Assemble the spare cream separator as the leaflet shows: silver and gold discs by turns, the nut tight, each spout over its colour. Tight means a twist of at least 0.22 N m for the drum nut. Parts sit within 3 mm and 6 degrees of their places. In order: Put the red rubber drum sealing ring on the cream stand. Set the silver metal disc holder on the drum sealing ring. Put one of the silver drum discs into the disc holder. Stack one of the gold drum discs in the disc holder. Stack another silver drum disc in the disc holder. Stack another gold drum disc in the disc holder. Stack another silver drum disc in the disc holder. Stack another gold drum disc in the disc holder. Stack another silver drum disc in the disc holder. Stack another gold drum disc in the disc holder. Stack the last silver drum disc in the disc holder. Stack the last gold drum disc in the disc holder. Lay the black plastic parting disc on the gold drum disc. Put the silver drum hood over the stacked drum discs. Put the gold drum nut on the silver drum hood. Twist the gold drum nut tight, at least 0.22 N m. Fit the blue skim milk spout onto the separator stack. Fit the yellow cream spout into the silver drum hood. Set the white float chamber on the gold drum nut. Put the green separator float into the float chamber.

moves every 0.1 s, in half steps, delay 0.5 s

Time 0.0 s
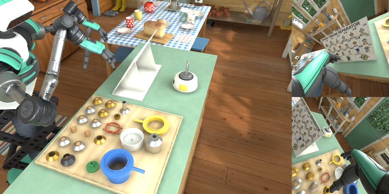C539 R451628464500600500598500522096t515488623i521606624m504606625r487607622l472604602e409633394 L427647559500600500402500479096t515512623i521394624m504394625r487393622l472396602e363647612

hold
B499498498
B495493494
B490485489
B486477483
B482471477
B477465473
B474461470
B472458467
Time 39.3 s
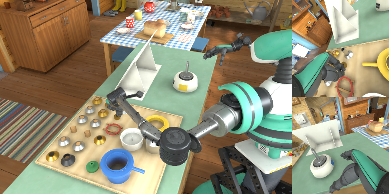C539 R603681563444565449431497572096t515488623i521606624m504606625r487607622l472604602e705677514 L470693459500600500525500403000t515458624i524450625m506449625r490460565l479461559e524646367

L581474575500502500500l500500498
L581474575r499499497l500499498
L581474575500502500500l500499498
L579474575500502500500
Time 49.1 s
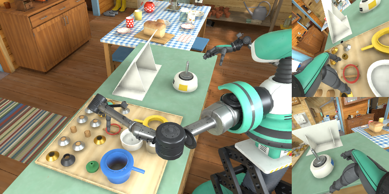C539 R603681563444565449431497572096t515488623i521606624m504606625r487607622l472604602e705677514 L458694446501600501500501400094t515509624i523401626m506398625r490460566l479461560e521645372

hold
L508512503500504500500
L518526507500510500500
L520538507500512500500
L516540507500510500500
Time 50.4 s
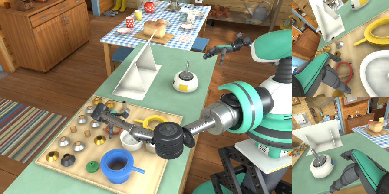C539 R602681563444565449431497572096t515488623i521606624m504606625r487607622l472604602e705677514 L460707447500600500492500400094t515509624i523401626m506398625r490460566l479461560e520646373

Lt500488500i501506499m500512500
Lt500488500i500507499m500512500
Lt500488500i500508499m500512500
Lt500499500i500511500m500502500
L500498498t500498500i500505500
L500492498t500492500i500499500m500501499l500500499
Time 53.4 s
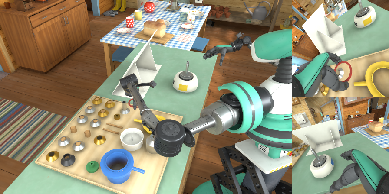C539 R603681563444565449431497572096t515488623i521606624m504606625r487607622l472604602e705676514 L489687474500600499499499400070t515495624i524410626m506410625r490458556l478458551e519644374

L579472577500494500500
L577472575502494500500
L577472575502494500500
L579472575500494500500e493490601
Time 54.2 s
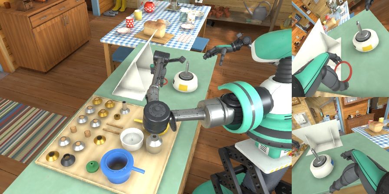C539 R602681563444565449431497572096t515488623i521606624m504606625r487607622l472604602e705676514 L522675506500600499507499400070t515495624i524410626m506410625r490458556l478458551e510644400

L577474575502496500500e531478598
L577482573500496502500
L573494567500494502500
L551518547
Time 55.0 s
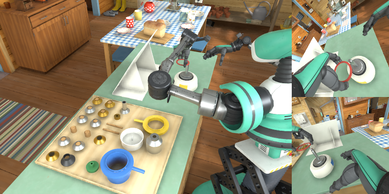C539 R602681563444565449431497572096t515488623i521606624m504606625r487607622l472604602e705677514 L555665537500600498514498401070t515495624i524410626m506410625r490458556l478458551e516638442

L502552498e496516494
L500544500e496510494
L498534500
L500520498
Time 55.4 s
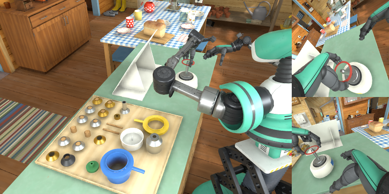C539 R603681563444565449431497572096t515488623i521606624m504606625r487607622l472604602e705676514 L562671543499600498516498401070t515495624i524410626m506410625r490458556l478458551e520640450

Lt499490500i499504500m501506500r500499500
hold
hold
hold
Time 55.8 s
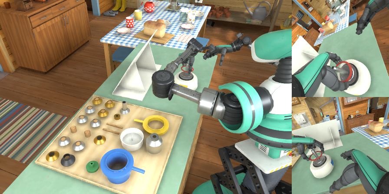C539 R603681563444565449431497572096t515488623i521606624m504606625r487607622l472604602e705677514 L562682543499600498516498401070t515495624i524410626m506410625r490458556l478458551e519644449

hold
L500498500
hold
Lt501490500
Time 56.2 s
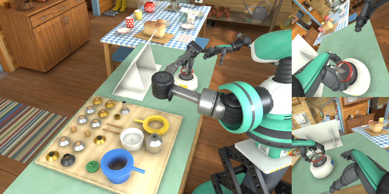C539 R603681563444565449431497572096t515488623i521606624m504606625r487607622l472604602e705677514 L562685543499600498516498401070t515495624i524410626m506410625r490457556l478458551e519645449

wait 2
L500502500502500500500
L500508500504500500500
L500518498
L500524498
L498522500
L500516500
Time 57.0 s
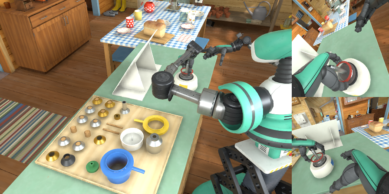C539 R603681563444565449431497572096t515488623i521606624m504606625r487607622l472604602e705677514 L562685543499600498516498401070t514495624i524410626m506410625r490457556l478458551e519645449

L500508500
Lt502490500
hold
hold
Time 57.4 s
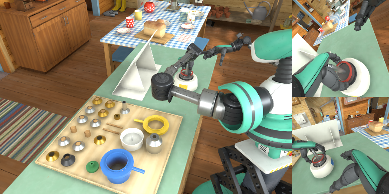C539 R603681563444565449431497572096t515488623i521606624m504606625r487607622l472604602e705677514 L562688543499600500516500401070t514495624i524410626m506410625r490457556l478458551e518647448

Lt500495500i500502500m500503500
L500500498t499500500i501500500m500499500
Lt499501500i500499500
Lt499501500i500498500m500498500
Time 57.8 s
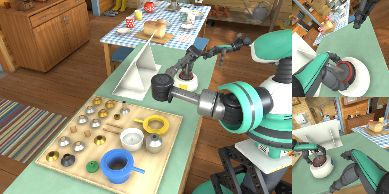C539 R603681563444565449431497572096t515488623i521606624m504606625r487607622l472604602e705677514 L562690543499600500516500401070t515495624i524410626m506410625r490457556l478458551e518648448

Lt500502500i499498500m500498500
Lt500503500i500497500m500497500
Lt500509500i500493500m500493500r500502503l500501503
Li500494500m500494500r500501503
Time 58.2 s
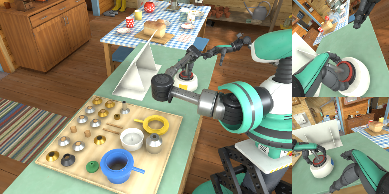C539 R603681563444565449431497572096t515488623i521606624m504606625r487607622l472604602e705677514 L562690543499600500516500401071t516496624i524409625m506410625r490457556l478458551e518648448

Lt500505500i500498500r500502507l501502506
hold
Li500501500r500500504l500500503
Lt500499500r500500502l500500502
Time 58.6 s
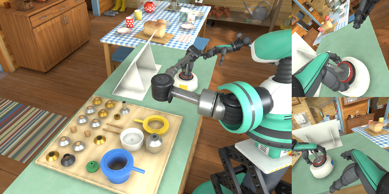C539 R603681563444565449431497572096t515488623i521606624m504606625r487607622l472604602e705677514 L562690543499600500516500401075t515497624i524407626m506408625r490457556l478458551e518647448

Lr500500502l500500502
hold
Lr500501501
Lr500501501
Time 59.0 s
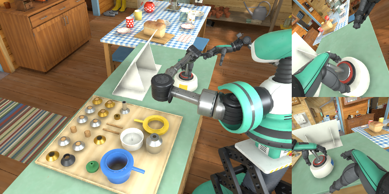C539 R603681563444565449431497572096t515488623i521606624m504606625r487607622l472604602e705677514 L562690543499600500516500401089t515505624i524402626m507402625r490459561l479460556e518647448

hold
L500490500
L500470500
L500444500
L500422500
L500410500e507460508
L500404500
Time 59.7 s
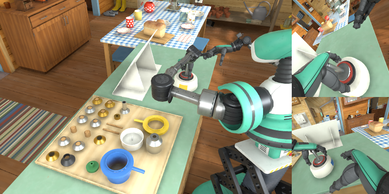C539 R603681563444565449431497572096t515488623i521606624m504606625r487607622l472604602e705677514 L562690543499600500516500401088t515504624i524402626m507401625r490460566l478461559e518647448

L487422487
L461454460
L436482436
L421502423500502500500
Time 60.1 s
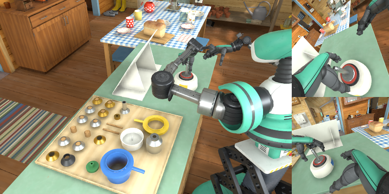C539 R602681563444565449431497572096t515488623i521606624m504606625r487607622l472604602e705677514 L562680543499600500516500401088t515504624i524402626m507401625r490460566l478461559e519644448

L417512419
L417514421
L417514421
L415514423498502500500
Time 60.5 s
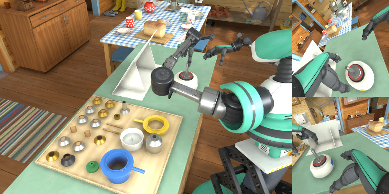C539 R603681563444565449431497572096t515488623i521606624m504606625r487607622l472604602e705676514 L557664538499600500516500401088t515504624i524402626m507401625r490460566l478461559e518638446

L415516423
L413518426498502498500
L411518426
L409518428500502500500
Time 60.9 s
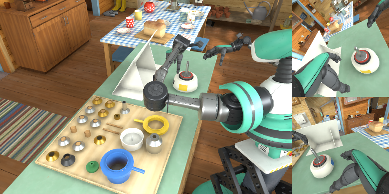C539 R602681563444565449431497572096t515488623i521606624m504606625r487607622l472604602e705676514 L539667522499600501515501401088t515504624i524402626m507401625r490460566l478461559e510642426

L409518432500502500500
L407520434
L404522438498502500500
L402524442500504500500e512504465
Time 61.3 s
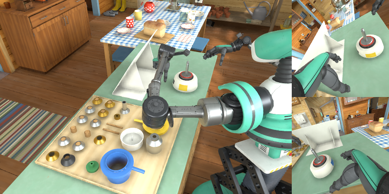C539 R603681563444565449431497572096t515488623i521606624m504606625r487607622l472604602e705676514 L522670507500600500514500401088t515504624i524402626m507401625r490460566l478461559e509644404

L401526450500504500500e507508480
L397530457
L398532469498502500500
L405536484498504500500
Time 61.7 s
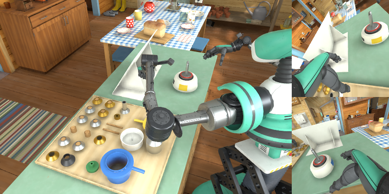C539 R603681563444565449431497572096t515488623i521606624m504606625r487607622l472604602e705676514 L502674493500600500513500401088t515504624i524402626m506401625r490460566l478461559e513643388

L428534497
L458534501
L482524501
L496510500
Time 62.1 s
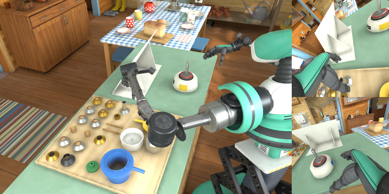C539 R603681563444565449431497572096t515488623i521606624m504606625r487607622l472604602e705677514 L481680484500600500511500401088t515504624i524402626m506401625r490460566l478461559e515644383

hold
L502500500500500500500
hold
hold
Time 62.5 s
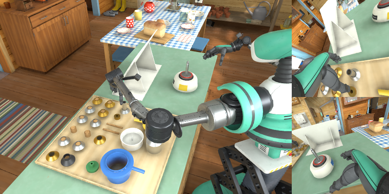C539 R602681563444565449431497572096t515488623i521606624m504606625r487607622l472604602e705677514 L468687483500600500509500400088t515504624i524402626m506401625r490460566l478461559e513644388

hold
L510508499t500493500i500505500m500505500
L518520501t500487500i500511500m500511500
L520530501t500487500i500511500m500512500
L516534499t500487500i500511500m500512500
L508532497t500489500i500511500m500512500
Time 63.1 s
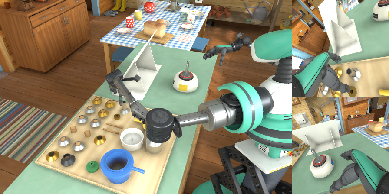C539 R602681563444565449431497572096t515488623i521606624m504606625r487607622l472604602e705677514 L468688483500600500509500400088t515504624i524402626m506401625r490460566l478461559e513645389

L502524500t500496500i500505500m500505500
L500512500t500497500i500505500m500505500
Li500502500m500502500
Lt500492499i500505499m500505499r500499498l500500499
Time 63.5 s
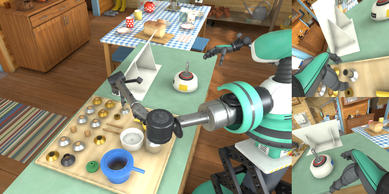C539 R603681563444565449431497572096t515488623i521606624m504606625r487607622l472604602e705677514 L470691483500600500509500400071t515495624i524410626m506409625r490460566l478461559e513645387

Lt500501500i500501500m500501500r500499500l500501500
Lt500495499i500504499m500504499r500500499l501500499
Lt500498500i500504500m500504500r500500501l501500501
Li500505500m500505500
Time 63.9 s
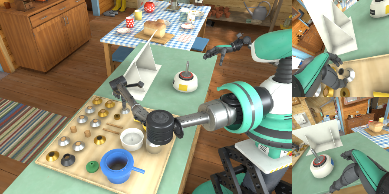C539 R602681563444565449431497572096t515488623i521606624m504606625r487607622l472604602e705677514 L472697483500600500509500400049t515485624i524421626m506421626r490460566l478461559e513645387

Lt500498501i500504501m500504501l500500501
Lt500497500i500504500m500504500
Lt500497500i500505500m500505500
Lt500496500i500506500m500505500
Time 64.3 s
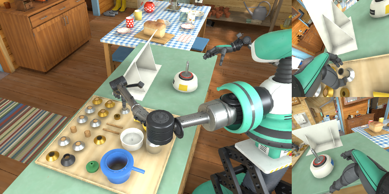C539 R603681563444565449431497572096t515488623i521606624m504606625r487607622l472604602e705677514 L472697483500600500509500400042t515482624i524424625m506424625r490459565l479461559e513645387

Lm500505500
Lt500497500i500505500m500505500
Lt500496500i500506500m500505500
Li500506500m500505500
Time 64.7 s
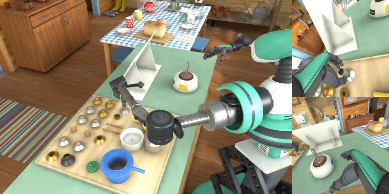C539 R603681563444565449431497572096t515488623i521606624m504606625r487607622l472604602e705677514 L472697483500600500509500400033t515478624i524430626m506430625r490459566l479461560e513645387

Lt500499500i500506500m500505500
Lt500497499i500502499m500501499
Lt500491498i499503498m500503498r500500498l500500498
Lt501484496i499505497m500504497r500500497
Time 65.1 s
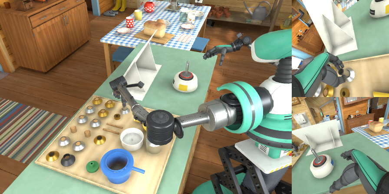C539 R603681563444565449431497572096t515488623i521606624m504606625r487607622l472604602e705677514 L472697483500600500509500400022t515474624i524436626m506436625r490459566l479461560e513645387

Li498506498m499506498l501500497
Lt501486496i498508498m499507497r500500497
L500492500r500500497l501499497
L500484500
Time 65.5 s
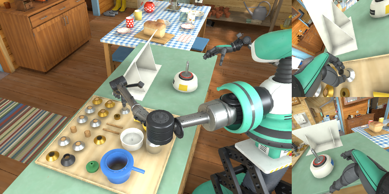C539 R603681563444565449431497572096t515488623i521606624m504606625r487607622l472604602e705677514 L472697483500600500509500400018t515474624i524441626m506440626r490459566l479461560e513645387

L500470500i499508497r500500497l500500498
L500462500l500500498
L500464500r500500497l500500498
L500474500
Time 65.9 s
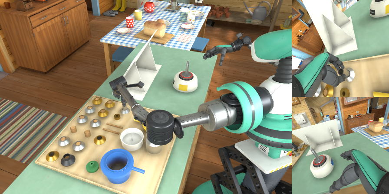C539 R602681563444565449431497572096t515488623i521606624m504606625r487607622l472604602e705677514 L472697483500600500509500400016t515471624i524440625m506440625r490459563l479461557e513645387

L500486500r499499498l500499498
hold
hold
Lr500499499l500499499
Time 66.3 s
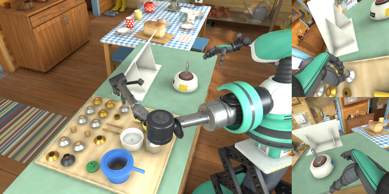C539 R602681563444565449431497572096t515488623i521606624m504606625r487607622l472604602e705677514 L472692483500600500509500400016t515471624i524441625m506440625r491460559l479460554e513644386

L504498500
L516490503
L533482508
L559472518
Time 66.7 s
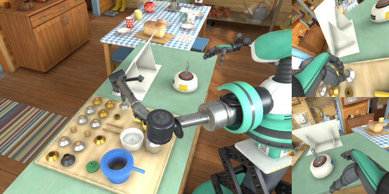C539 R602681563444565449431497572096t515488623i521606624m504606625r487607622l472604602e705677514 L472688483500600500509500400015t515471624i524441625m506440625r490459557l478459551e513644387

L580468525500498500500
L592464532500498498500
L597464536500498498500
L599464540500498498500
L597464542
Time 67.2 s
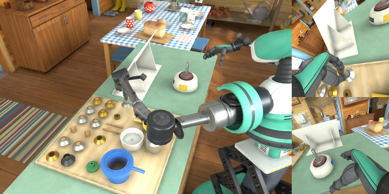C539 R602681563444565449431497572096t515488623i521606624m504606625r487607622l472604602e705677514 L476686484500600500509500400015t515471624i524441625m506440625r490458556l478458551e514644386

L593464546500498498500
L591462550
L590462554500498498500
L590462556e483496571
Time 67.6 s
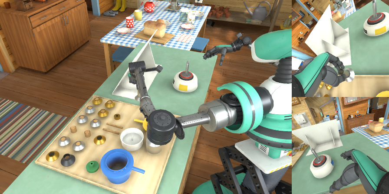C539 R603681563444565449431497572096t515488623i521606624m504606625r487607622l472604602e705677514 L495679491500600500510500401015t515471624i524441625m506440625r490458556l478458551e514643385

L586462558500498500500e487488579
L584462561500498500500e492486585
L580464563e498482594
L579464567500498500500
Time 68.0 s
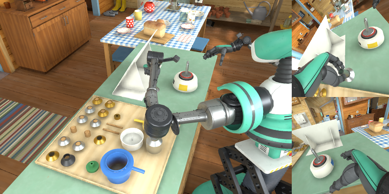C539 R602681563444565449431497572096t515488623i521606624m504606625r487607622l472604602e705677514 L515672500501600500512499401015t515471624i524441625m506440625r490458556l478458551e511644393

L577462571
L575464573502498498500
L571464573502498498500
L567466576
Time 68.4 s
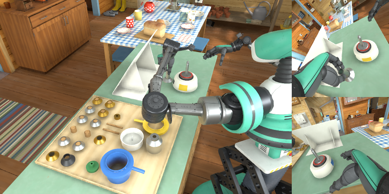C539 R603681563444565449431497572096t515488623i521606624m504606625r487607622l472604602e705676514 L532664512502600499513499401015t515471624i524441625m506440625r490458556l478458551e509642409

L563468576500498500500
L557476570e543472577
L539496550502498500500e531486552
L522510529e516498525
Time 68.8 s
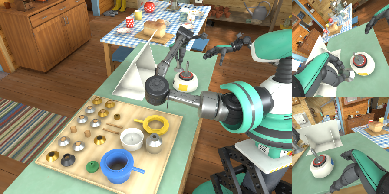C539 R603681563444565449431497572096t515488623i521606624m504606625r487607622l472604602e705677514 L548657527503600499515499401015t515471624i524441625m506440625r490458556l478458551e511638430

L507514510
hold
hold
hold
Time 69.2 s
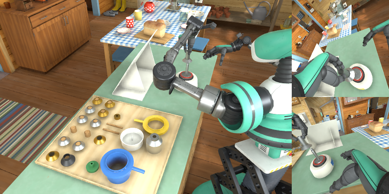C539 R603681563444565449431497572096t515488623i521606624m504606625r487607622l472604602e705677514 L561651542503600498516498401015t515471624i524441625m506440625r490458556l478458551e520633448

hold
L498510498t500486496m500506498r500499500
L496524498502500502500
L496538498
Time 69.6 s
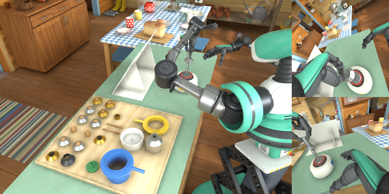C539 R602681563444565449431497572096t515488623i521606624m504606625r487607622l472604602e705676514 L562653544503600499516499401015t515471624i524441625m506440625r490458556l478458551e522633452

L498548500
L500552498
L500554498
L500552498
L500552500
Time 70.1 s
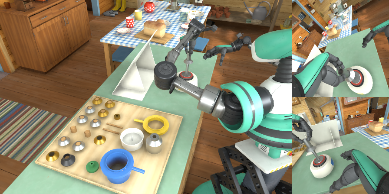C539 R603681563444565449431497572096t515488623i521606624m504606625r487607622l472604602e705676514 L562656544502600500516500401015t515471624i524441625m506440625r490457556l478458551e521634451

L500542500
L500532498e498506498
L500524498
L500516500
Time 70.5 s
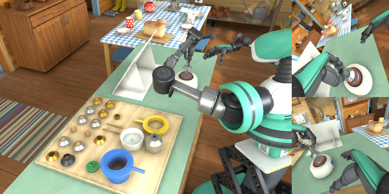C539 R603681563444565449431497572096t515488623i521606624m504606625r487607622l472604602e705676514 L562667544502600500516500401015t515471624i524441625m506440625r490457556l478458551e520639449

L500508500
hold
L500502498
hold
